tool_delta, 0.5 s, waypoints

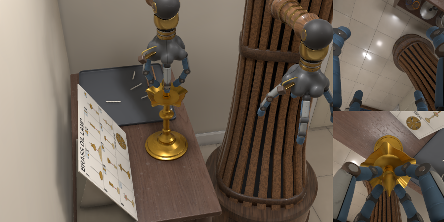R -3 836 1169, 0 100 0, -4 0 100, 43, tips 0 -31 178, 32 0 179, 0 31 179, -31 0 178. L 403 845 1007, 0 100 0, -99 0 15, 195, tips 0 110 179, 110 0 179, 0 -110 179, -110 0 179. Base. Camera 1134, 0 63 77, 100 0 0

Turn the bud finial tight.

R500499500500500501491t500504500i495500500m500495500r504500500 L500500500500500500500 B500500500
